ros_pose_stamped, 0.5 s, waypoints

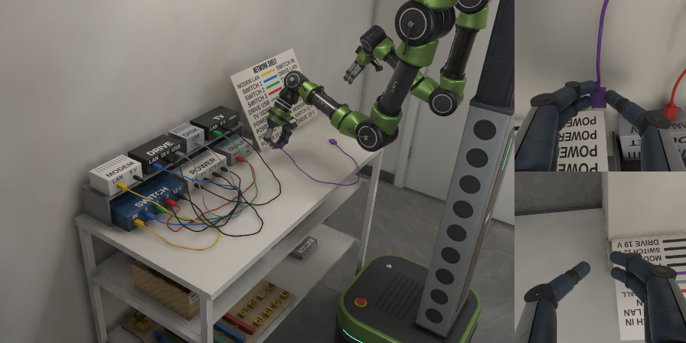R 497 -277 970, 44 0 -90, -1 100 0, 25, tips 0 -21 146, 12 20 146, -12 21 147. L 541 190 847, 7 -7 -99, 31 95 -5, 12, tips 0 14 144, 12 -13 146, -12 -17 147. Base. Camera -380 1651 1764, 49 -71 -51, -81 -58 3
right_pose: {position: {x: 0.4973, y: -0.2774, z: 0.9702}, orientation: {x: -0.003, y: 0.974, z: -0.001, w: 0.228}}
right_gripper: {position: 0.0247}
right_thumb: {thumb_x: 0.0000, thumb_y: -0.0213, thumb_z: 0.1456}
right_index: {index_x: 0.0115, index_y: 0.0205, index_z: 0.1465}
right_middle: {middle_x: -0.0115, middle_y: 0.0205, middle_z: 0.1467}
left_pose: {position: {x: 0.5415, y: 0.1904, z: 0.8468}, orientation: {x: 0.154, y: 0.987, z: -0.032, w: 0.040}}
left_gripper: {position: 0.0120}
left_thumb: {thumb_x: 0.0000, thumb_y: 0.0137, thumb_z: 0.1442}
left_index: {index_x: 0.0115, index_y: -0.0135, index_z: 0.1455}
left_middle: {middle_x: -0.0115, middle_y: -0.0173, middle_z: 0.1467}
base: {forward: 0.0000, left: 0.0000, turn_left: 0.000}

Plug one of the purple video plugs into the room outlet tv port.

right_pose: {position: {x: 0.4974, y: -0.2771, z: 0.9701}, orientation: {x: -0.003, y: 0.974, z: -0.002, w: 0.228}}
right_gripper: {position: 0.0249}
right_thumb: {thumb_x: 0.0000, thumb_y: -0.0210, thumb_z: 0.1457}
right_middle: {middle_x: -0.0115, middle_y: 0.0203, middle_z: 0.1467}
left_pose: {position: {x: 0.5971, y: 0.2376, z: 0.8152}, orientation: {x: 0.043, y: 0.998, z: -0.029, w: 0.042}}
left_gripper: {position: 0.0000}
left_thumb: {thumb_x: 0.0000, thumb_y: -0.0008, thumb_z: 0.1383}
left_index: {index_x: 0.0115, index_y: -0.0041, index_z: 0.1417}
left_middle: {middle_x: -0.0115, middle_y: -0.0038, middle_z: 0.1417}
base: {forward: 0.0002, left: 0.0001, turn_left: 0.000}
